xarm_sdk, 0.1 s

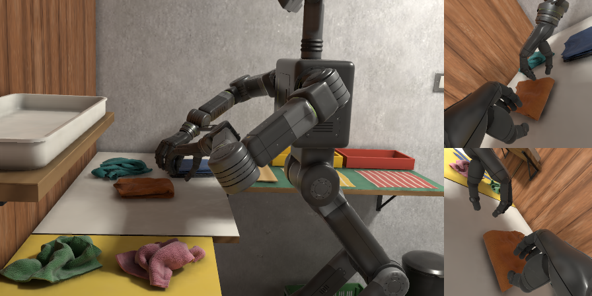R 412 -194 876, 20 22 -95, 65 70 30, 31, tips 15 24 124, 21 70 126, 4 70 125, -13 71 122, -27 73 109. L 375 -55 894, 27 -21 -94, -74 58 -34, 32, tips 15 -23 125, 21 -70 125, 4 -71 125, -13 -71 121, -28 -73 109. Base. Camera 395 1388 1283, -10 -97 -20, -99 9 5
right.set_servo_cartesian([412.1, -194.5, 875.7, 162.7, 0.0, 136.8])
right.set_gripper_position(275)
right.move_thumb(14.9, 23.9, 124.0)
right.move_index(20.6, 70.0, 125.7)
right.move_middle(4.2, 70.0, 125.2)
right.move_ring(-12.6, 70.9, 121.8)
right.move_little(-27.5, 72.9, 109.1)
left.set_servo_cartesian([374.6, -55.0, 893.6, -160.1, 0.3, -127.9])
left.set_gripper_position(284)
left.move_thumb(15.2, -23.3, 124.6)
left.move_index(20.7, -70.3, 125.2)
left.move_middle(4.0, -70.5, 125.2)
left.move_ring(-12.6, -70.9, 121.4)
left.move_little(-27.6, -72.8, 109.1)
base.move(0.0, 0.0, 0.0)

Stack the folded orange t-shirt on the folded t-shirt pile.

right.set_servo_cartesian([399.0, -203.0, 875.1, 158.8, 0.0, 130.3])
right.set_gripper_position(279)
right.move_thumb(15.0, 23.6, 124.1)
right.move_index(20.5, 70.2, 125.7)
right.move_middle(4.2, 70.1, 125.3)
right.move_ring(-12.6, 70.9, 121.9)
right.move_little(-27.4, 72.7, 109.1)
left.set_servo_cartesian([379.0, -66.3, 885.0, -157.3, 0.1, -127.9])
left.set_gripper_position(287)
left.move_thumb(15.3, -23.0, 124.6)
left.move_index(20.6, -70.4, 125.1)
left.move_middle(4.0, -70.7, 125.2)
left.move_ring(-12.7, -70.5, 121.5)
left.move_little(-27.5, -72.5, 109.6)
